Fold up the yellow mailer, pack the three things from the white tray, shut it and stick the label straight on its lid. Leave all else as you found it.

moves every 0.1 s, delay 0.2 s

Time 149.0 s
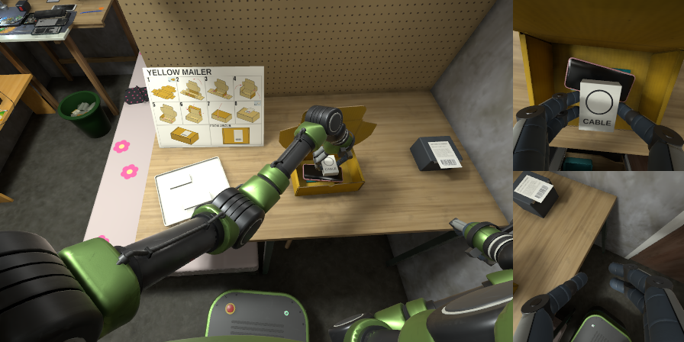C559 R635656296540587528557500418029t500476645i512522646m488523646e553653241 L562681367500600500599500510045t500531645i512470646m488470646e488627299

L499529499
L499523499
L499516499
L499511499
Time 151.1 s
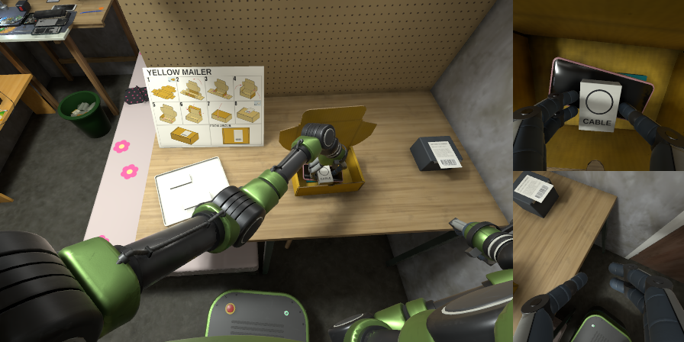C559 R633656297540587528558500418029t500476645i512522646m488523646e552653240 L562695367500600500599500510055t500537645i512464646m488464646e489626300

R441503542499483498500 L499465499
R437503544499479498500 L499458499
R437503545500475498500 L499451496
R436504545500473498500 L500440494
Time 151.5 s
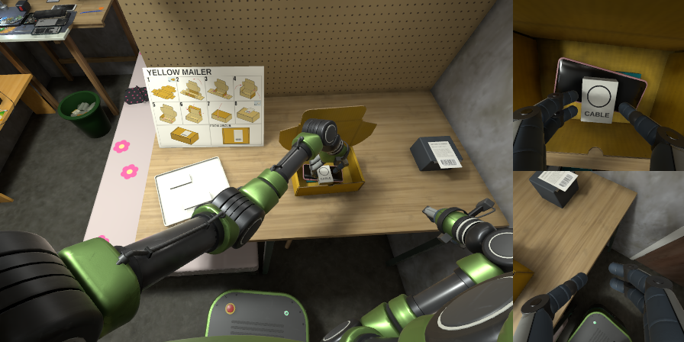C559 R619657308538587531566498425029t500476645i512522646m488523646e548652236 L562688367500600500599500510056t500537645i512464646m488464646e488627299

R436504545500471498500 L499433489500501501500
R436504545500470498500 L496430484
R436504546500469497500 L482442484501503503500
R436504546500468497500 L460461491503506505500
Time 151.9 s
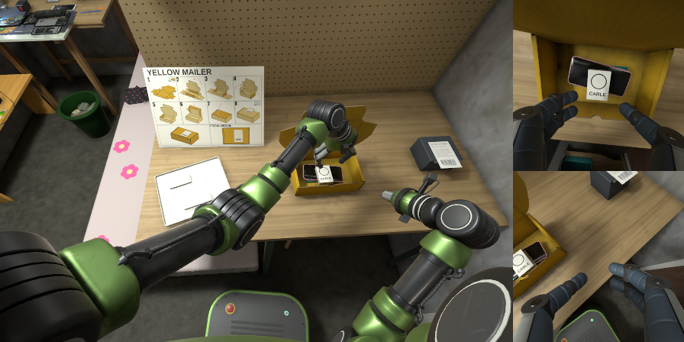C559 R598659324530586540585494448029t500476645i512522646m488523646e549652233 L562669366500600501600500510056t500537645i512464646m488464646e489627299

R436504546500467497500 L440481501505508508500
R436503546501466497500 L429494508507510509500
R436503547501465498500 L426502511508511509500
R437503546502465498500 L426505513508511509500
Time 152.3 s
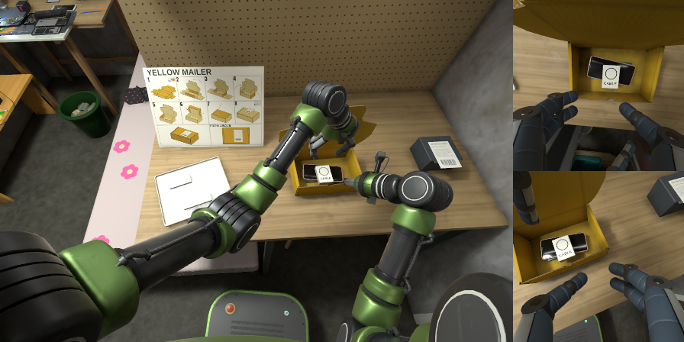C559 R575661340517586548598490482029t500476645i512522646m488523646e555653240 L551654363496600505600504504056t500537645i512464646m488464646e485630297

R437503546502465498500 L427507514508511508500
R438503546502465497500 L427508515508511508500
R443503543502467498500 L427510515508512508500
R452502535502473498500 L428510515509512508500
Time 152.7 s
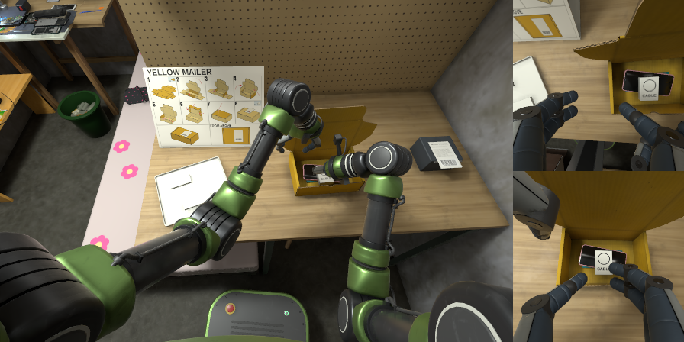C559 R554662356500585553596486523029t500476645i512522646m488523646e559652255 L526655367487598515599514492056t500537645i512464646m488464646e475636294

R467501523502481499500 L428510515509512507500
R482499511 L428510514510512507500
L428511514510513506500
R499499500 L429512514510513506500
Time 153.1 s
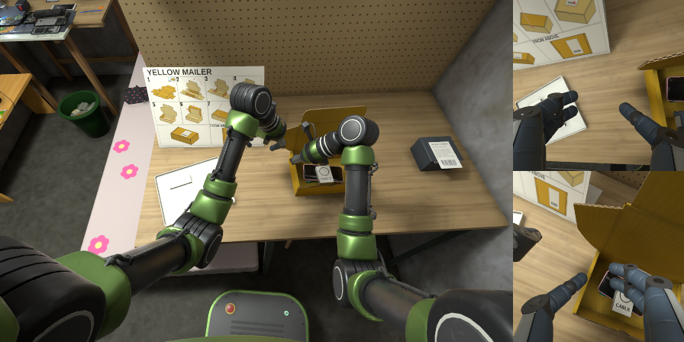C559 R536664369484584552583483553029t500476645i512522646m488523646e557649270 L501658373482594528595524480056t500537645i512464646m488464646e464642290

L435511514509512505500
L447509512508510504500
L464506508506507503500
L481502503
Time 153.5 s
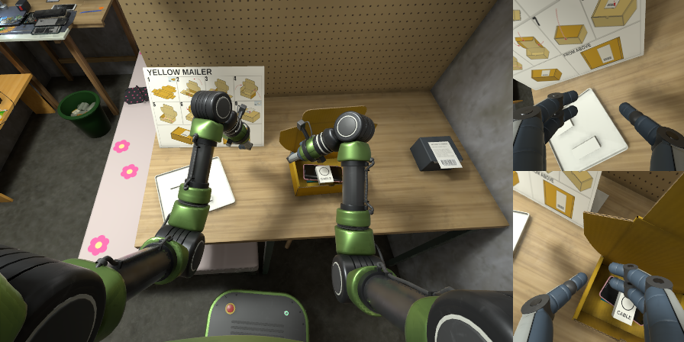C559 R535663370482584552581483556029t500476645i512522646m488523646e557648272 L477662379482589541589532469056t500537645i512464646m488464646e455645285

L493500500
hold
hold
hold
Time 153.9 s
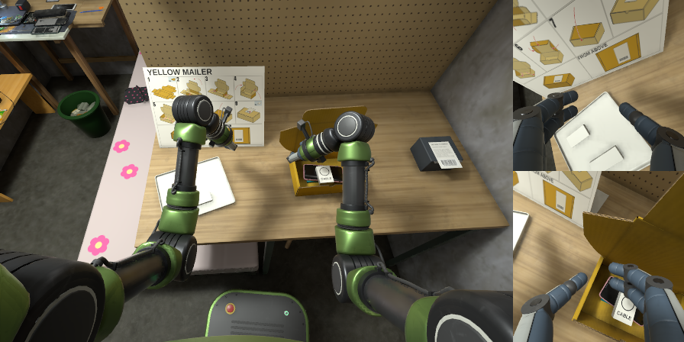C559 R535663370482584552581483555029t500476645i512522646m488523646e557648272 L467664381483586547587536466056t500537645i512464646m488464646e451646283

hold
hold
L501499499
hold
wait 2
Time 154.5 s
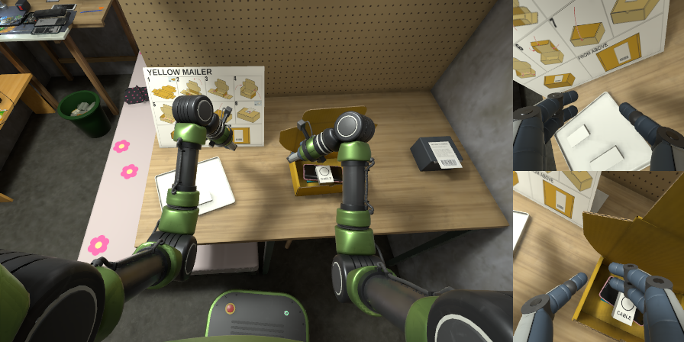C559 R535663370482584552581483555029t500476645i512522646m488523646e557648272 L468664381482586547587536466056t500537645i512464646m488464646e451646283

hold
R500496499e500496502 L500496499e500496502
R500490499e500490502 L500490499e500490502
R500482499e500482502 L500482499e500482502
R500474499e500476502 L500474499e500476502
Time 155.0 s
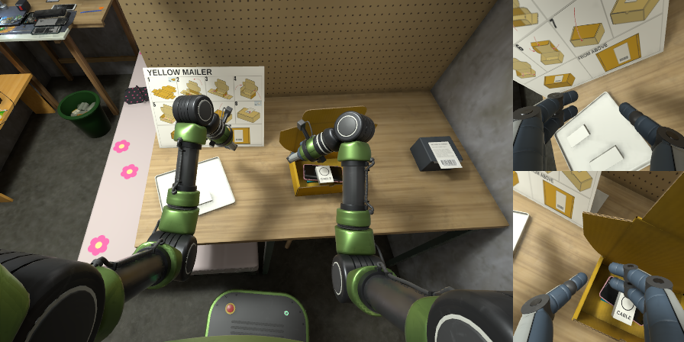C559 R535663370482584552581483555029t500476645i512522646m488523646e557648272 L468664381482586547587536466056t500537645i512464646m488464646e451647283

R499468499e500473504 L500468499e501473504
R499469499e500473503 L500469499e501473503
R500472499e500474502 L500472499e500473502
R500472499e500473502 L500473499e500473502
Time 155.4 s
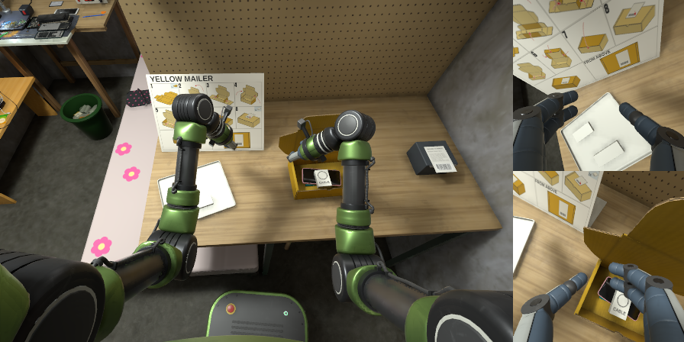C559 R535662370482584552581483555029t500476645i512522646m488523646e557649272 L468662381482586547587537466056t500537645i512464646m488464646e451647284

R500472499e500473502 L500473499e500473502
R500472499e500473502 L500473498e500473502
R500474499e500474501 L500474498e500474501
R500475499e500474501 L500475498e500474501
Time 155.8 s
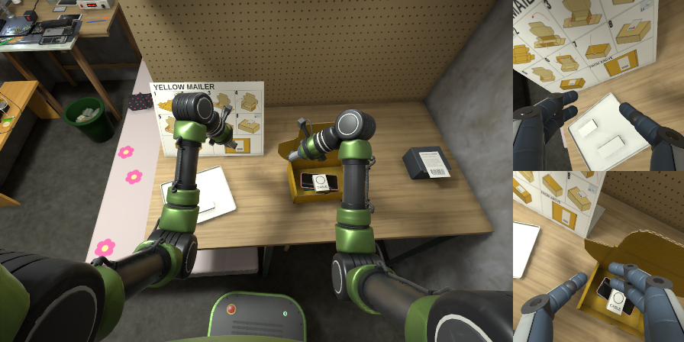C559 R535662370482584552581483555029t500476645i512522646m488523646e557649272 L468662381482586547587536466056t500537645i512464646m488464646e452647284

R500475499e500474501 L500475499e500474501
R500474499e500474501 L500474499e500473502
R500474499e500474501 L500474499e500473502
R500475498e500474501 L500475499e500474501
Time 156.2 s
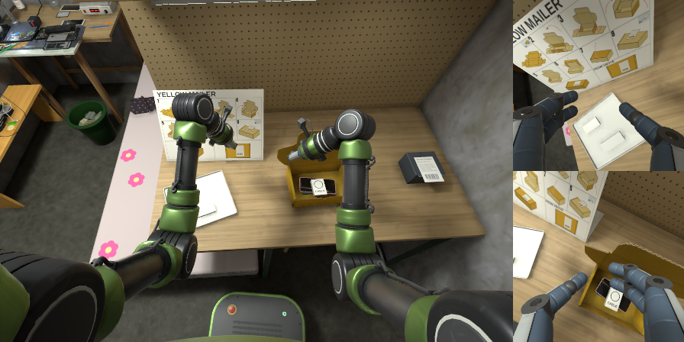C559 R535662370482584552581483555029t500476645i512522646m488523646e557649272 L468662381482586547587536466056t500537645i512464646m488464646e452647284

R500480498e500475499 L500480499e500475499
R500487498e500482499 L500487499e500482499
hold
R500498499
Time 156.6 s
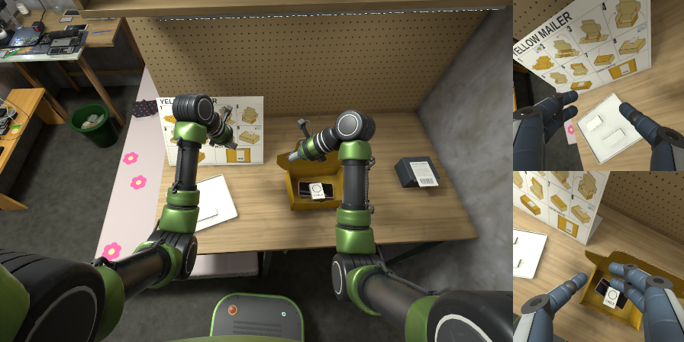C559 R535663370482584552581483555029t500476645i512522646m488523646e557648272 L468663381482586547587536466056t500537645i512464646m488464646e451646283

hold
hold
hold
hold
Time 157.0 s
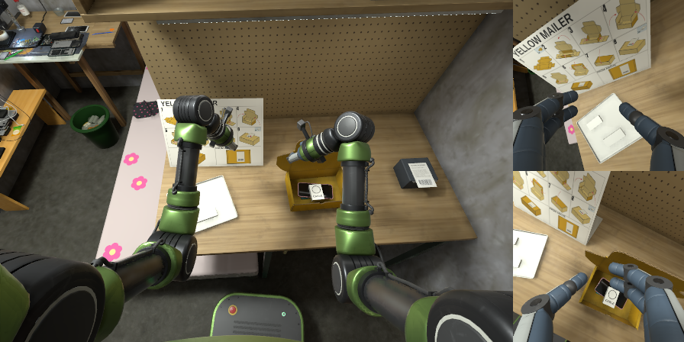C559 R535664370482584552581483555029t500476645i512522646m488523646e557648271 L468664381482586547587536466056t500537645i512464646m488464646e451646283

B500499500
B500492499
B500480498
B500468497
B501457495
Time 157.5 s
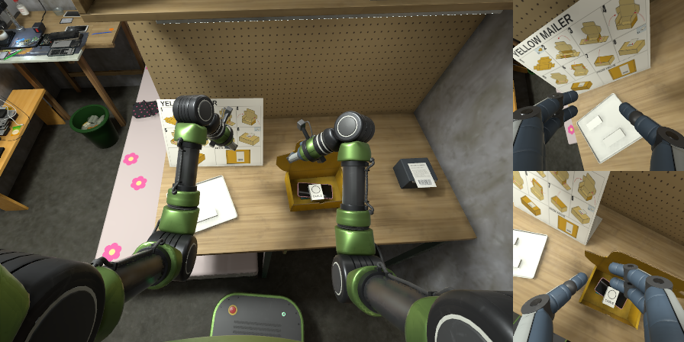C559 R535663370483584552581482555029t500476645i512522646m488523646e559648271 L468664381482586547587536466056t500537645i512464646m488464646e453646283

B501449494
B501444494
B500442494
B500444494
